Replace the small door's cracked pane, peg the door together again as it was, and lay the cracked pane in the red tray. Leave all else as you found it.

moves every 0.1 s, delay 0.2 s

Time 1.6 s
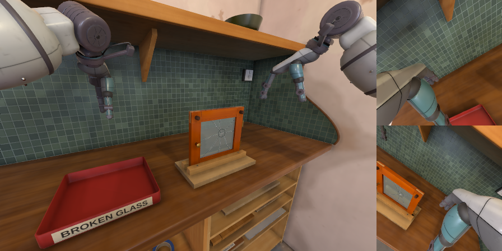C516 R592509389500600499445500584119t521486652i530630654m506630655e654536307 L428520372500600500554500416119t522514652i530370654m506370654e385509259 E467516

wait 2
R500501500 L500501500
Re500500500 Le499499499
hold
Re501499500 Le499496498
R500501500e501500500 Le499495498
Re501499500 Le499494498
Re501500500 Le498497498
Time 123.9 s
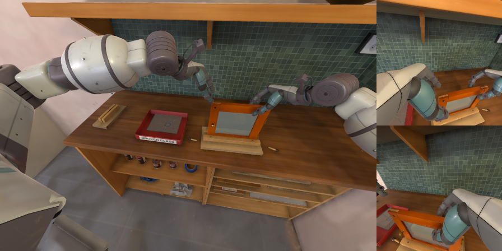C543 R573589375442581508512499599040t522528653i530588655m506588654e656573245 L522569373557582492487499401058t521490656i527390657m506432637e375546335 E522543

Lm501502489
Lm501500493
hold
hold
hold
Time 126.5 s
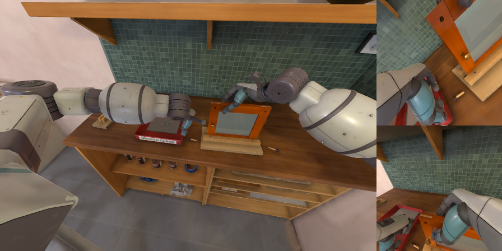C543 R541588379443582507511500599040t522528653i530588655m506588654e645575265 L498629379486599504474500403016t524469633i526418635m509446592e383558340 E522543

L500507500t500499500i500499500m500500501
hold
hold
hold
hold
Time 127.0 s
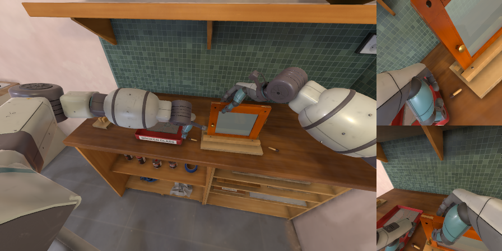C543 R541589379443582507511500599040t522528653i530588655m506588654e644575266 L498633379485599504473500404013t524465633i526419635m509446593e384560341 E522543

hold
hold
R501499500 L500499500
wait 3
R500501501t500502500i500497500m500498500 L501503500500499500500
Rt500506500i500494500m500495500 L502507500
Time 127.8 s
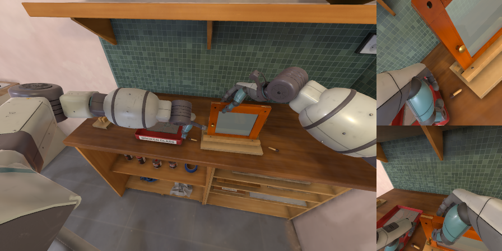C543 R541588379443582507511500599040t522528653i530588655m506588654e645575266 L498632379485599504473500404014t524466633i526418635m509446593e384560341 E522543

R501501501i500494500m500495500 L503512500500498500500
Rt500505500i500494500m500495500 L504516501500497500500
Rt500504500i500494500m500495500 L505520501500497500500
Rt500504500i500494500m500495500 L505522501500497500500
Rt500505500i500493500m500495500 L504520501500497500500e510508504
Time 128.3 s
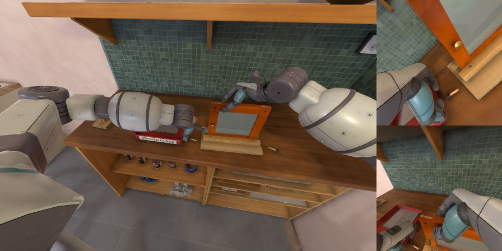C543 R541589379443582507511500599026t522534653i530580655m506582655e645575266 L500638379485599504477500403014t524466633i526418635m509446593e387563341 E522543

Rt499505500i500493500m500495500 L503518501
Rt499500500i500498499m500495500 L502513501501499500500
Rm500495500 L501509499
Rt501512497i500490497m500497499 L500505500
Rt503532488i499477492m501492495 L500503500
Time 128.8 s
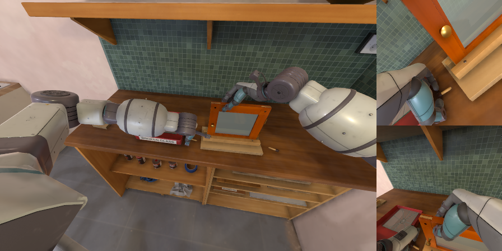C543 R541589379443582507511500599018t521537654i530575655m506575655e644575265 L501647380485599503481500402014t524466633i526418635m509446593e391567343 E522543

Rt506548477i499467485m501485492
Rt507551473i499464482m501483491 L500501499
Rt507550474
hold
Lt500499500i500501501
Lt500495500i500504501
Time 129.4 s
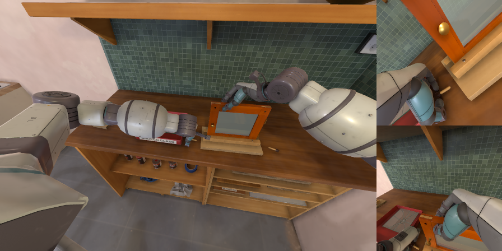C543 R541589379443582507511500599013t522540653i530573655m506574654e644576265 L501648380485599504481501402014t524466633i526418635m509446593e391568343 E522543

hold
Li501505500
Li501505500
Lt500499500i501505500
Lt500499500i500504500
Lt500497500i500504501
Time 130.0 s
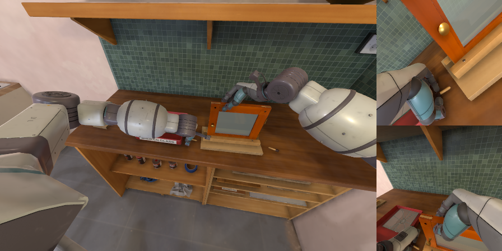C543 R541589379443582507511500599013t522540653i530573655m506574654e644576265 L501648380485599504481501402006t524461633i527423635m509446593e391568343 E522543

Lt500496500i500504501
Lt500500499i500499500
Lt500498498i500502498m500500498
Lt501495497i501505497m500501496
Lt501493497i501507497
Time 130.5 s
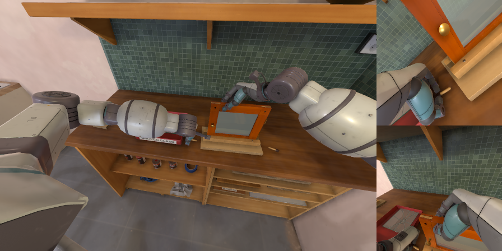C543 R541589379443582507511500599013t522540653i530573655m506574654e644576265 L501648380485599504481501402002t524460634i527428635m509446593e391568343 E522543

L500499500m500500496
L500497500t501492498i501507498m500500496
L500494500m500500496
L500491500t501494498i501506498m500500496
L500488500t501496498i501504498m500500496
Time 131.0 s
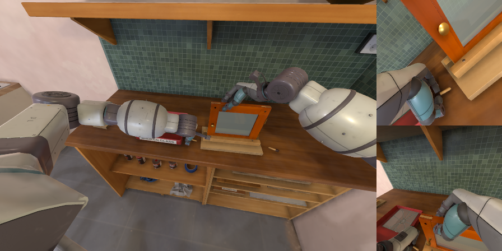C543 R541589379443582507511500599013t522540653i530573655m506574654e644575265 L501648380485599504481501402000t524458633i527429635m509446586e391568343 E522543

L500486500t501497499i501503499m500500496
L500487500m500499497
L500490500
Li500503498m500499499
hold
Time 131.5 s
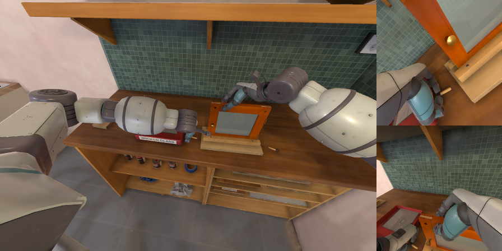C543 R541589379443582507511500599013t522540653i530573655m506574654e644576265 L501642380485599504481501402001t524459633i528429635m509446581e390566343 E522543

hold
hold
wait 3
Rt507545478i498467484m501485492 L499499499499499500500t501494498i501505497
Rt506541481i498470486m501486493 L499496499498497499500t501492497i502508496
Rt506539483i498471488m501487494 L499493498497495497500e499494501
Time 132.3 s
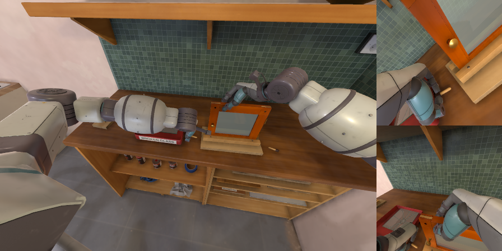C543 R541589379443582507511500599013t522540653i530573655m506574654e644576265 L501641380485599504481501402002t524459633i527428635m509445580e390566343 E522543

Rt505537484i497472488m500488494 L498490497495493496500t501491496i501509496m500499499
Rt504536485i496473489m500489495 L498486496493490495500
Rt503535486i494474489 L498482495492488494500
L497481494492487494500
Rt504535486m501490495 L497481494491486494500
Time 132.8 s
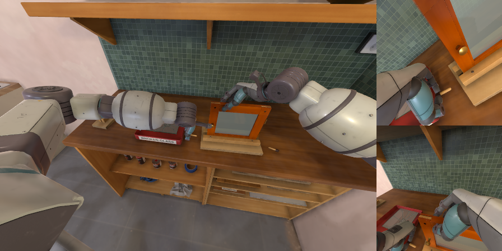C543 R541589379443582507512500599013t523539653i539572655m506574654e644575265 L501636378491599495491494401001t524458633i527429635m509444579e389563342 E522543

Ri500475489 L497481494491486494500
R501501500499500500500t507534487i502476490 L498480494491486493500
R500501500m500490496 L498480494491486493500t502489495i502511494
Rt504534487 L497481494491486494500t502492497i502508496m500500499
R499501499 L496481494491486494500t502490496i502510495e493492497
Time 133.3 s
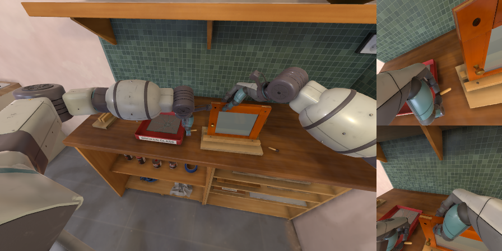C543 R541589379443582506511500599014t523539653i532573655m507574654e644575265 L500626374506597479515478404001t524458633i527429635m509444579e386561341 E522543

R499503499 L496481494491487493500t501492497i501508496
R499504499 L497480494491487493500t501491496i501509495
R499506499 L497482493491486493500i502508496
R499507500 L498482493491486493500i502509495
R499508500 L499483493491486494500t502491497i502508496
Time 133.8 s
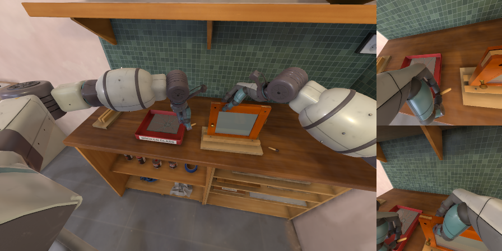C543 R541589380443582507511500599014t523539653i532573655m506574654e644576266 L499615370526591467534460415001t524458633i527429635m509444578e382558339 E522543

L503485494490486494500t502491496i501509495
R499509500 L507487495490487493500t502492497i501508496
L511489495491487493500
Rt502533487m500491496 L514490494491486493500
L517492493491486493500e503500503
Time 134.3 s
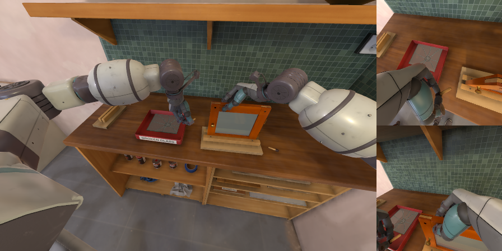C543 R542589380443582507511500599014t524539653i532573655m506574654e645576266 L501607366546580462548442435001t524458633i527429635m509444578e379557338 E522543

L518492494491487493500
L518492494491487493500
L518492494491486493500
L517493493491486493500
L518492493492486493500
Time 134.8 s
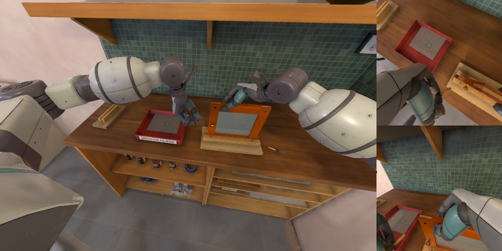C543 R542589380443582507511500599014t524540653i532573655m506574654e644576266 L511601362565567465554426459001t524458633i527429635m509444578e381558339 E522543

L518493493492486493500
L518493493491487493500
L518493494491487493500
L518493497492488493500
L516494500494490495500
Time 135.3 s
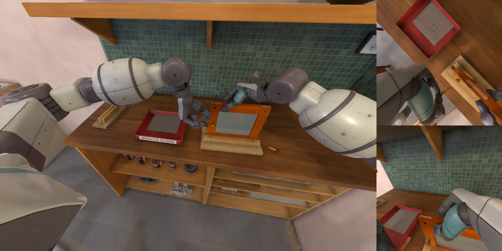C543 R542589380443582507511500599014t524540653i532573655m506574654e645576266 L521597358581553474551415486001t524458633i527429635m509444578e383561340 E522543

L514495503495492496500
L511495506497495497500
L508497507498497498500
L505497506
L503499505
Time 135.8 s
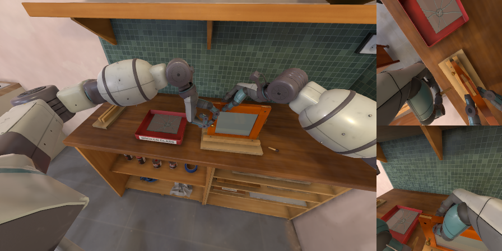C543 R542589380443582507511500599014t524540653i532573655m506574654e644576266 L529593358589543484544410503001t524458633i527429635m509444578e386563341 E522543

hold
L500500502
hold
hold
hold
hold
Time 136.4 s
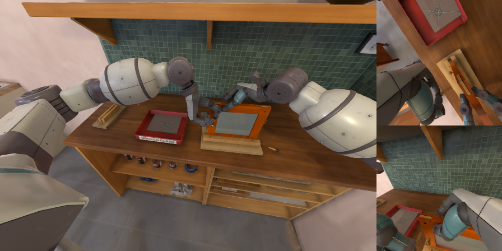C543 R542589380443582507511500599014t524540653i532573655m506574654e645576266 L531592360589542484543410504001t524458633i527429635m509444578e387563342 E522543

L500501502
L501501502
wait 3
L500500503
L500500504
L501499506
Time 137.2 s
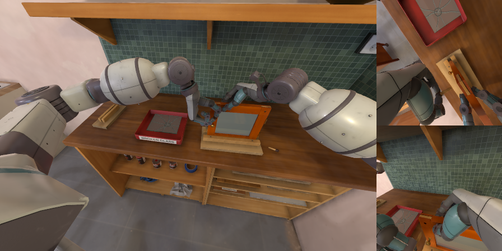C543 R542589380443582507511500599014t524540653i532573655m506574654e645576266 L531593360589542484543410504001t524458633i527429635m509444578e387564342 E522543

L501499508501501500500
L501499509e502496501
L501499509e502496501
L501499508e501498501
L500502505500501500500
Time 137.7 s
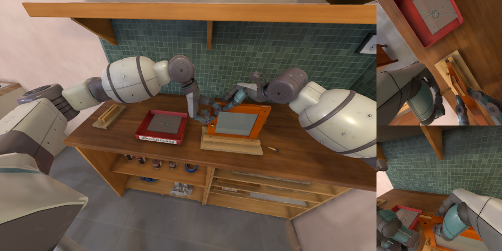C543 R542589380443582507511500599014t524540653i532573655m506574654e645576266 L532592364589542484543410503001t524458633i527429635m509444578e388563343 E522543

L500501503
hold
hold
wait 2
L500501503
L500501504
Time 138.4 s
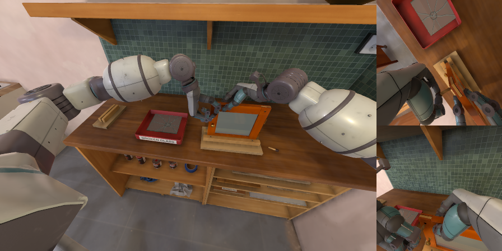C543 R542589380443582507511500599014t524540653i532573655m506574654e645576266 L532592366589542483543410502001t524458633i527429635m509444578e389563343 E522543

L501500505
L501500504
L501501503
L500501503
Lt503490496i502510495
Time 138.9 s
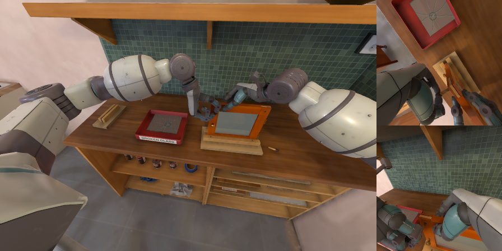C543 R542589380443582507511500599014t524540653i532573655m506574654e645576266 L532592367589542483543410503001t524458633i527429635m509444578e389563343 E522543

Lt503488495i502512494
Lt503486494i502513492
Rt503538484i497472488m501488495 Lt504481491i504517489m500500501
Rt505548476i497465483m501485493 Lt505473485i506525483
Rt505550475i497464482m501484493 Lt505471483i506526481
Rt505550474 Lt506471483i507527481
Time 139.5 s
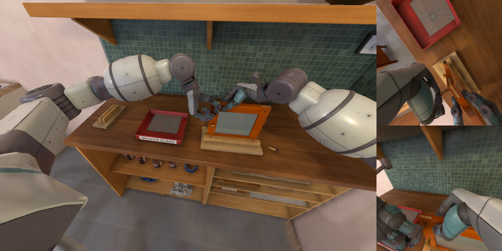C543 R542589380443582507511500599013t524540653i532573655m506574654e645576266 L532592367589542483543410502000t524457633i527430635m509444579e389563344 E522543

R499509499m500484492 L501501504
L501500505
R499509499i498463481 L501500507
R499509498 L501499508
L502499509
